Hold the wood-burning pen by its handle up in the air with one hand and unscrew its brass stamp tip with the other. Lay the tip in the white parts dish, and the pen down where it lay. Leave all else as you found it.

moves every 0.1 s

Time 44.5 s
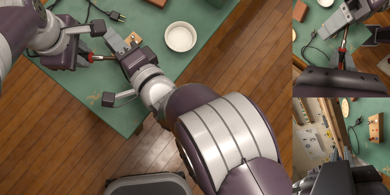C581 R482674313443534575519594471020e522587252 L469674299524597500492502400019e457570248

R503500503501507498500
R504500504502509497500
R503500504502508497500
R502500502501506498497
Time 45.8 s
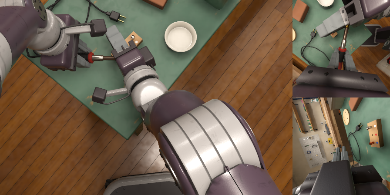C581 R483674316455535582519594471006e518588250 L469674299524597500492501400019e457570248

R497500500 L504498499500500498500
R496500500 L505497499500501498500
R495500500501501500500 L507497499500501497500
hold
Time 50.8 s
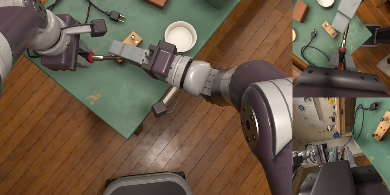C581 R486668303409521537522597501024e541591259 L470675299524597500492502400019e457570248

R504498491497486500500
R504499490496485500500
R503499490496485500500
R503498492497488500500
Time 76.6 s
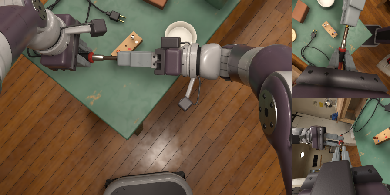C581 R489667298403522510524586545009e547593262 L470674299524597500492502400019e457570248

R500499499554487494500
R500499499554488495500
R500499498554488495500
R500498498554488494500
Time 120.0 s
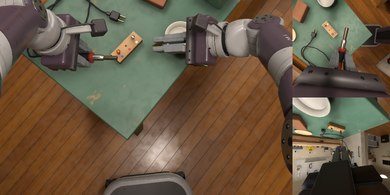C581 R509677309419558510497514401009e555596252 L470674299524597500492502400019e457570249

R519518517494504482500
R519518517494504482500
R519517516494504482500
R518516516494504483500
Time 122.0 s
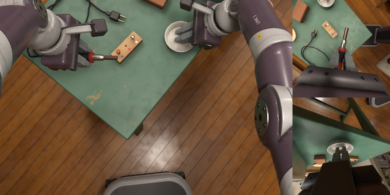C581 R524703322450587505490500400009e552613261 L470674299524597500492502400019e457570249

R500505498
R500503498500500500511
hold
hold
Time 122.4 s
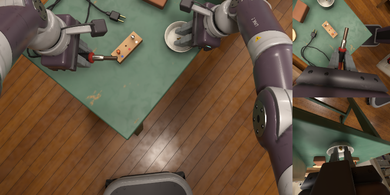C581 R524704322450587505490500400020e553615261 L470674299524597500492502400019e457570249

hold
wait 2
R500496499 L501504499500502501500
R500492499501500500504 L503511498501505503500
R500485499 L505520498501508506500
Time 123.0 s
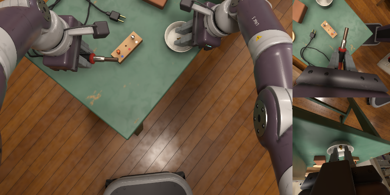C581 R524703322450587505490500400024e553613261 L470677299522598499489502401019e458571249

R501479498500500500512 L507527497502511508500
R503472498 L508533497503513510500
R505466498500500500512 L508535497503514510500
R507461498 L508533497502512509500
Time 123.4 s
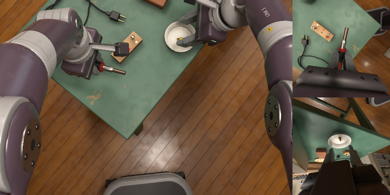C581 R525692322450587506490501401048e553602261 L473691298509600498470501405019e464581252

R509458498 L506530498502510508500
R509459497 L504525499502508505500
R508463497499499500500 L502520499502505503500
R506472498 L500516498
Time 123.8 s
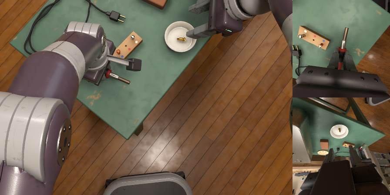C581 R529675321450587506490501401048e555589259 L475703298500600500459500409019e469591254

R504482498499499500503 L500512499
R502491498 L500509499
L500505499
hold
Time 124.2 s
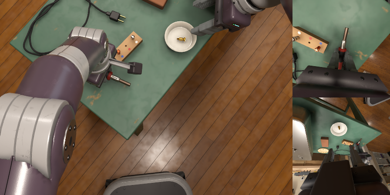C581 R530671321450587505491500400051e556586258 L475707298500600500459500409019e469594254

hold
L499501499500500500515
hold
hold
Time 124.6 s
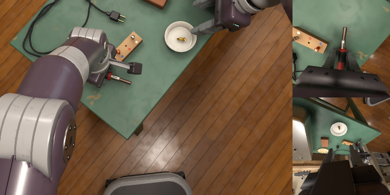C581 R530671321450587504491500400051e556586258 L475707298500600500459500409034e469595254

hold
L500496498500500500510
L500491498
L500482499500500500511
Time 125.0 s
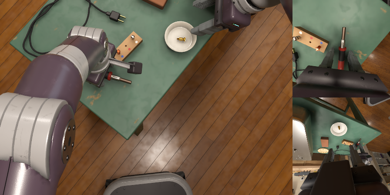C581 R530671321450587504491500400051e556586258 L475705298500600500459500409055e469593254

L499471499
L499461499500500500505
L500455498
L500460498
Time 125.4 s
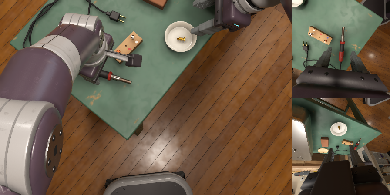C581 R530671321450587504491500400051e556586258 L476688298500600501459501409060e469580251

L499470498
L499482499
hold
hold
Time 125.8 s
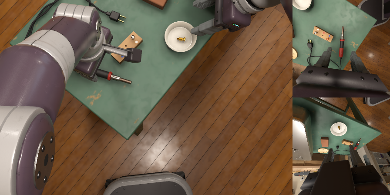C581 R530671321450587504491500400051e556586258 L475682298500600500459500409060e468574249

hold
hold
hold
hold
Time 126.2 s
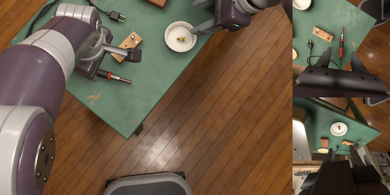C581 R530671321450587504491500400051e556586258 L475682298500600500459500409060e468574249

hold
hold
hold
hold
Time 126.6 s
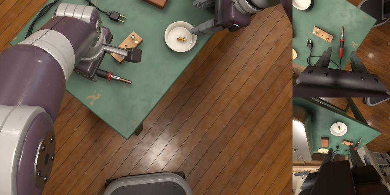C581 R530671321450587504491500400051e556586258 L475682298500600500459500409060e468574249

done
